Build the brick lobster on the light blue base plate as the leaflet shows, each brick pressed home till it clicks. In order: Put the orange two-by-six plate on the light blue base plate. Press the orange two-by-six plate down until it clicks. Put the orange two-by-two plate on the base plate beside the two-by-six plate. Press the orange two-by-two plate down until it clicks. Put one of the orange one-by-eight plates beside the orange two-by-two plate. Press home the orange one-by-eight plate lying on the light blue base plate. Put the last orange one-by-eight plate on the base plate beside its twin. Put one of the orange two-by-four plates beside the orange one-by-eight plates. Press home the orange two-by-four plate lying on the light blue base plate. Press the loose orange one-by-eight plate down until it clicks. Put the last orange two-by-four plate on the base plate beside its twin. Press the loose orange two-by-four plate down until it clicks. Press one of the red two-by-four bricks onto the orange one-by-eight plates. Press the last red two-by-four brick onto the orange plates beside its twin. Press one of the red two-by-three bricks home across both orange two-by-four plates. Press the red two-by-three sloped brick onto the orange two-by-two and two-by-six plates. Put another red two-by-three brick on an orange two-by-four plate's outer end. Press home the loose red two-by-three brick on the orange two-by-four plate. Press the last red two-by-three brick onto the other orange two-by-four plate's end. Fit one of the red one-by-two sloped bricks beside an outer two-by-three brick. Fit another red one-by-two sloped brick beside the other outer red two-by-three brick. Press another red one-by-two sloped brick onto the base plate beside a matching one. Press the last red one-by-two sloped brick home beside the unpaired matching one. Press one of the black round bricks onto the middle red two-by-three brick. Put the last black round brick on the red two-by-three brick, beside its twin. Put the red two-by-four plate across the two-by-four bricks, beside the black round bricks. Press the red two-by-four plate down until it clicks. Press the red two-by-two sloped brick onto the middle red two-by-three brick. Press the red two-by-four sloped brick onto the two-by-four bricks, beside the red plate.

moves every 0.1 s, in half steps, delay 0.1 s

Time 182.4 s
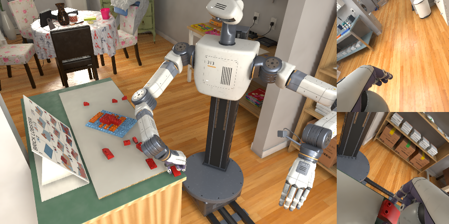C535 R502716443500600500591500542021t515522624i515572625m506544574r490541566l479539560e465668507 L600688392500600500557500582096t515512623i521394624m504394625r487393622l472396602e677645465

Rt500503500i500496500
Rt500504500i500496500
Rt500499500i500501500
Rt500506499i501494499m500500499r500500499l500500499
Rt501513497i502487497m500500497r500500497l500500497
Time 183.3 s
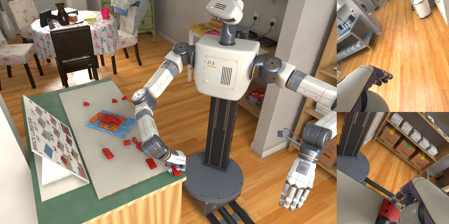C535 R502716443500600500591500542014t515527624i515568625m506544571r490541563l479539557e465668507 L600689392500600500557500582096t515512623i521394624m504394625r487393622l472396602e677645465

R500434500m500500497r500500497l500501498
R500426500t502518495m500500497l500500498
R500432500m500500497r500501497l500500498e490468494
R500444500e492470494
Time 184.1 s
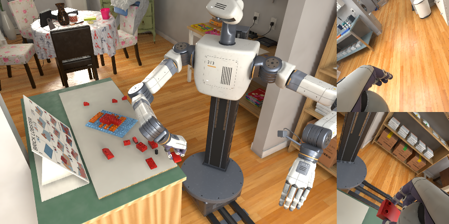C535 R502694443500600500591500542014t515526624i515567625m506544564r490541557l478541552e462659505 L600688392500600500557500582096t515512623i521394624m504394625r487393622l472396602e677645465

hold
hold
R487490489500518500500
R473482478500536500500
R456482466500558500500
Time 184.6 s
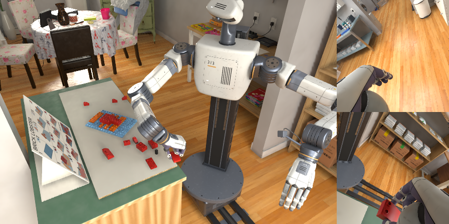C535 R500693441500600500594500534015t515526624i515567625m506545563r490542556l478542551e461658506 L600689391500600500557500582096t515512623i521394624m504394625r487393622l472396602e677645465

R447488458500572500500
R439492452500578500500
R437494451499580498500e467496530
R437498451499580498500
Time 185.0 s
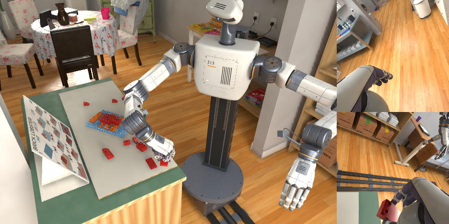C535 R488690432500600501599500483015t515526624i515567625m506545563r490542556l478542551e456658510 L600688392500600500557500582096t515512623i521394624m504394625r487393622l472396602e677645465

R437500451498580501500
R437504449498580501500
R437508449498576501500
R439512450498568501500
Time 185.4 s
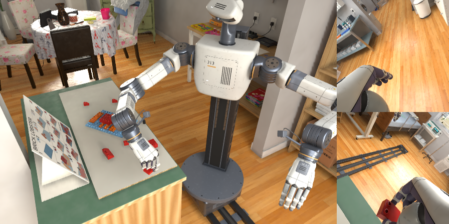C535 R475690422502600500572499431015t515526624i515567625m506545563r490542556l478542551e451657515 L600688392500600500557500582096t515512623i521394624m504394625r487393622l472396602e677645465

R447514458498554501500
R463516471498534501500
R476518481501516502500
R489514490
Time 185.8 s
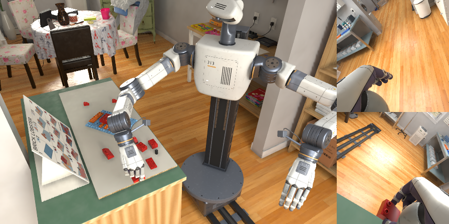C535 R465693414502600499545499411015t515526624i515567625m506545563r490542556l478542551e450657515 L600688392500600500557500582096t515512623i521394624m504394625r487393622l472396602e677645465

hold
R502500499498500501500
hold
hold
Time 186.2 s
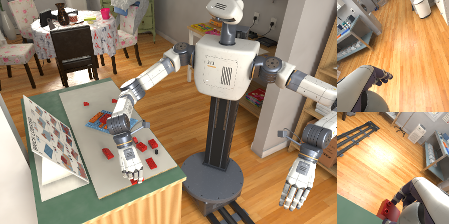C535 R464695413501600499544499410015t515526624i515567625m506545563r490542556l478542551e451658514 L600689392500600500557500582096t515512623i521394624m504394625r487393622l472396602e677645465

B500500499
B500500494
B500500486
B500500475
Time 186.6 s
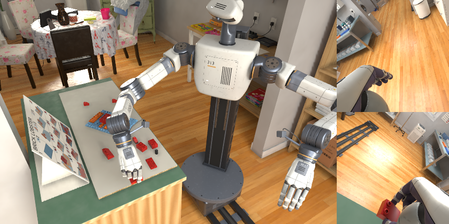C535 R461695415501600499543499410015t515526624i515567625m506545563r490542556l478542551e450658517 L597689391500600500559500581096t515512623i521394624m504394625r487393622l472396602e675645463

B500500464
B499500454
B499500446
B500500438
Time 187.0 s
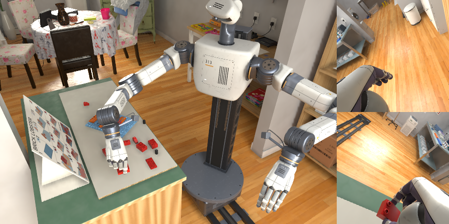C535 R446695428501600499533499405015t515526624i515567625m506545563r490542556l478542551e447658528 L578689389500600500567500574096t515512623i521394624m504394625r487393622l472396602e666645454

B501500432
R498502501 B500500427
B500500422
B500500420
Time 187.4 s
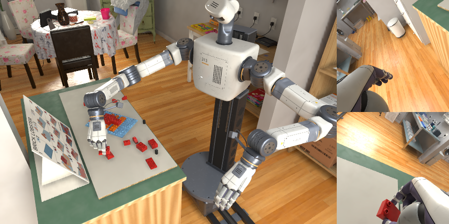C535 R421695456501600499512499401015t515526624i515567625m506545563r490542556l478542551e443658553 L542689391500600501581499558096t515512623i521394624m504394625r487393622l472396602e643645438

B500500420
B500500421
B500500422
B500500424
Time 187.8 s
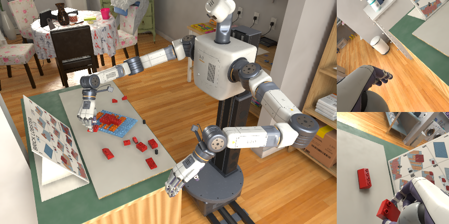C535 R400695495501600499488499401015t515526624i515567625m506545563r490542556l478542551e444658584 L503689403500600500593499538096t515512623i521394624m504394625r487393622l472396602e611645424

B500500429
B500500436
B500500444
B500500451
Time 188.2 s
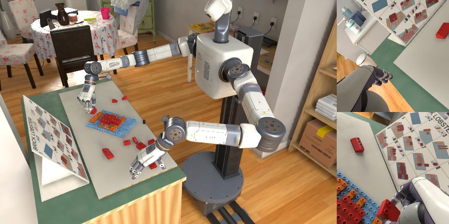C535 R390695531500600498468499405015t515526624i515567625m506545563r490542556l478542551e452658610 L472688420500600500598499518096t515512623i521394624m504394625r487393622l472396602e581645418

B500500461
R499500498502500499500 B500500470
B500500481
hold
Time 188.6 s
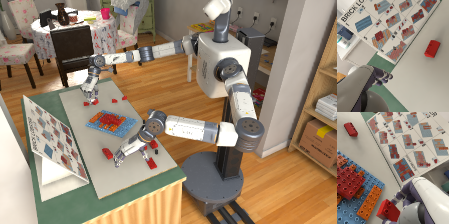C535 R388695552500600499458499409015t515526624i515567625m506545563r490542556l478542551e459658625 L456688432500600500600500507096t515512623i521394624m504394625r487393622l472396602e562645418

hold
R502498499
hold
hold
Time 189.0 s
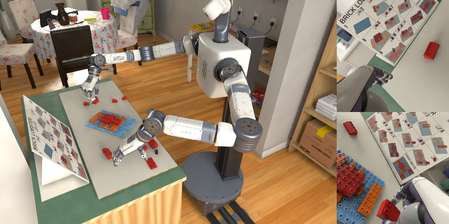C535 R388695552500600499458499409015t515526624i515567625m506545563r490542556l478542551e459658625 L457689432500600500600500507096t515512623i521394624m504394625r487393622l472396602e562645418

hold
hold
hold
R507506488
R516514473
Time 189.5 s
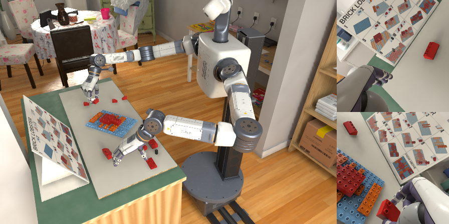C535 R388695552500600499458499409015t515526624i515567625m506545563r490542556l478542551e459658625 L456689432500600500600500506096t515512623i521394624m504394625r487393622l472396602e562645418

R526520452
R533522437
R533524437
R526526452
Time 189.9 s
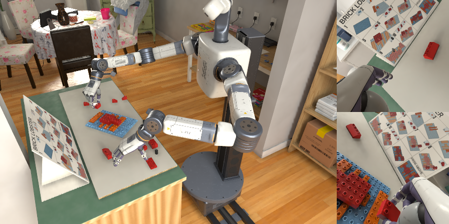C535 R393698543500600499458499409015t515526624i515567625m506545563r490542556l478542551e460660622 L456688432500600500600500506096t515512623i521394624m504394625r487393622l472396602e562645418

R515526471
R507524488498500501500
R501516498
hold
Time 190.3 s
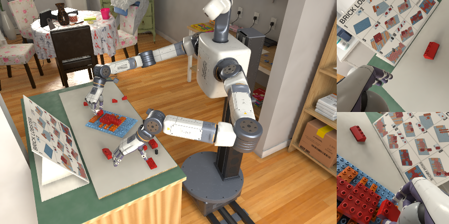C535 R397704536500600499458499409015t515526624i515567625m506545563r490542556l478542551e460663618 L456689432500600500600500506096t515512623i521394624m504394625r487393622l472396602e562645418

hold
hold
R499504502
R499510504498498501500
R499514502
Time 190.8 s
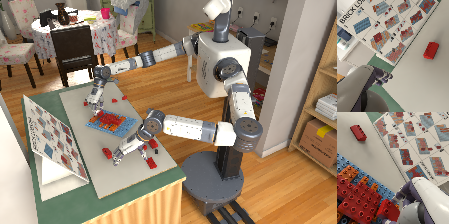C535 R397705536500600499458499409015t515526624i515567625m506545563r490542556l478542551e461664618 L456688432500600500600500506096t515512623i521394624m504394625r487393622l472396602e562645418

R500514500498500499500
R500514500
R500512500500500500500
R501508498
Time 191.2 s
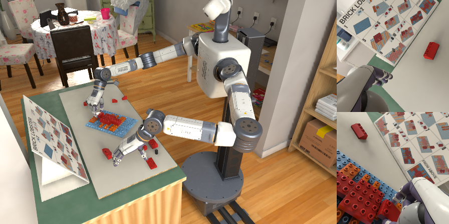C535 R397708536501600497458498409015t515526624i515567625m506545563r490542556l478542551e461666618 L456689432500600500600500506096t515512623i521394624m504394625r487393622l472396602e562645418

R503506497
R504506499
R502506499
R500506500
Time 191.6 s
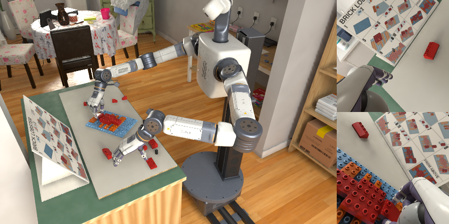C535 R397709536500600497458498409015t515526624i515567625m506545563r490542556l478542551e462666618 L456689432500600500600500506096t515512623i521394624m504394625r487393622l472396602e562645418

R500504500
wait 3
R500500500
R500498500
hold
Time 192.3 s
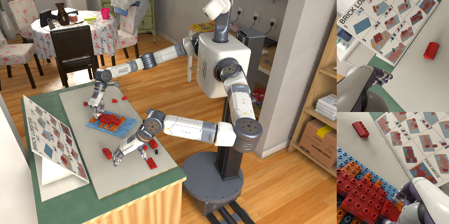C535 R397710536500600497458498409015t515527624i515567625m506545563r490542556l478542551e462667618 L456689432500600500600500506096t515512623i521394624m504394625r487393622l472396602e562645418

R502498501
R502500501
R500504500
hold
R500504500
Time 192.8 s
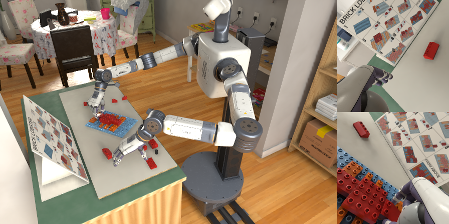C535 R398710536500600497458498409015t515527624i515567625m506545563r490542556l478542551e462667619 L457688432500600500600500506096t515512623i521394624m504394625r487393622l472396602e562645418

R500502500
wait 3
R500508500t503521494i503479493r499501500
R500514500t503525492i504475491
R500518500
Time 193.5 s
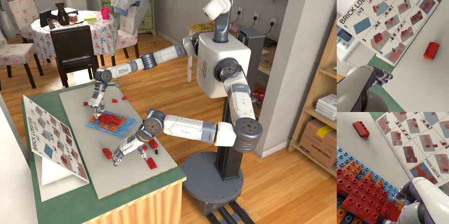C535 R398710536500600497458497409015t515526624i515567625m506545563r490543556l478542551e462667619 L457688432500600500600500506096t515512623i521394624m504394625r487393622l472396602e562645418

R500524500t503526492i504475491
R500526500
R501528502
R500530500503502497500
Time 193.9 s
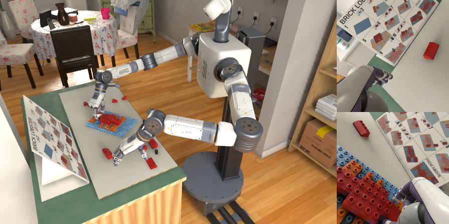C535 R398711536500600497458497409014t515527624i515567625m506545563r489543556l478542551e462668618 L457688432500600500600500506096t515512623i521394624m504394625r487393622l472396602e562645418

R498528501505502497500
R498528501505500497500
hold
R501528502
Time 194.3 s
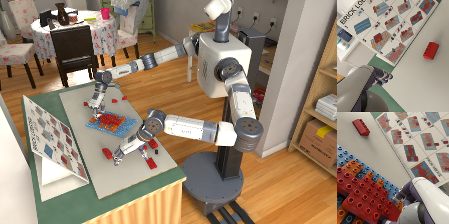C535 R397711535500600498458499409014t515526624i515566625m506545563r489543556l478542551e462667617 L457688432500600500600500506096t515512623i521394624m504394625r487393622l472396602e562645418

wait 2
Li499500500m500507500r500502500
Li497500500m500533494r500520501l501508504
Li495500500m501555473r501551487l503537506
Lm502549457r502561457l507561486
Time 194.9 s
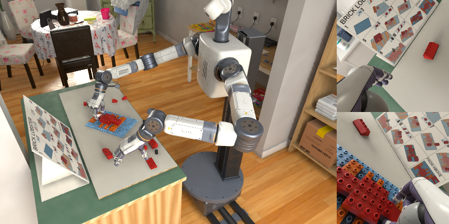C535 R398711535500600498458499409014t515526624i515566625m506545563r489543556l478542551e462667617 L457688432500600500600500506096t515512623i520394624m504407625r487400622l472398603e562645418

Li497500500m502525462r502540448l506551460
Lm501507480r502513465l504524457
Lm500502493r501501488l500503472
Lm500501495l500500492
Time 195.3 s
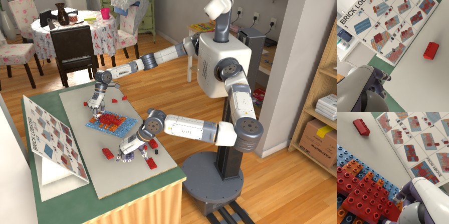C535 R398711535500600498458499409014t515526624i515566625m506545563r489543556l478542551e462667617 L457688432500600500600500506072t515512623i515395624m506456580r490460572l479462571e562645418

R501526502t502520494i503481494 L496504501500502500500t500495501i500509501r500499496l500500496
R501514502t501507499i501494499 L497512513500508500500t500488501i500516501
R498502501t500499500i500501500e497492503 L498522530500518500500t500485501i500515501
R498500501t500497500i500503500 L502528562499538498500t500487500i500506500
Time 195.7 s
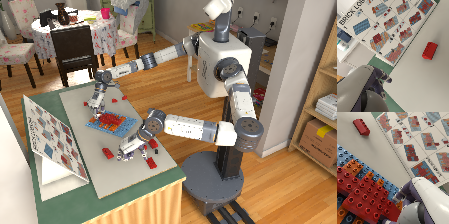C535 R398711535500600499458499409015t515526624i515567625m506545563r489543556l478542551e462667617 L457689433500600500600500504060t515506624i515405625m506457575r490460567l479461560e562645418

R500496500t500495500i500504500 L505528590500554500500t500496500i500502500
R501478502t500495500i500506500m500499505r500498503l501498504 L508526608500564500500t500492501i500512500m500500498r500500499l500499499
R503456505m500498507r500499503l500499503 L510524613502566499500t500496500i500504500m500500499r500501500
R527442524m500499509r500498506l501498505 L511526609502560499500t500487500i500510500m500500499r500500499
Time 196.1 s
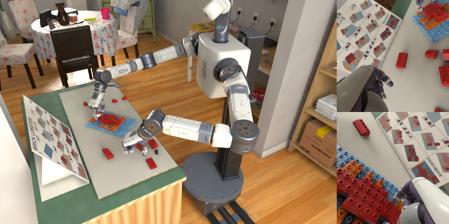C535 R398708536501600499458500409024t515520624i515573625m506544565r490542558l478541553e461664619 L458695453500600499593500463040t515492625i515418625m506457574r490460566l478461559e557650419

R554442548m500500506r500500504l500499503 L508528599500552500500t500500499i500496500m500500501r500500501l501500501
R577454570m500501504r500500504l500500503 L508530583500542500500i500496500
R588466582500502500500l500500502 L507530564502528499500t500505500
R595476584r500500502e539494616 L505528540502514499500e485510506
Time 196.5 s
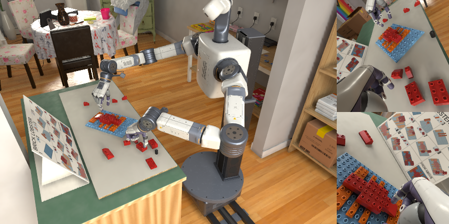C535 R408698544501600499458500409025t515519624i515575625m506543573r490541563l478540557e463664633 L460700472500600500576500435037t515489624i515417626m506457574r490460566l479461560e552654421

R597482584502500499500t500501500m500500501l501500501 L501524520500506500500r500500499
R595484582r500499501l501500501 L502514506
R587484578
R576484569501502498500r500499501l500500501
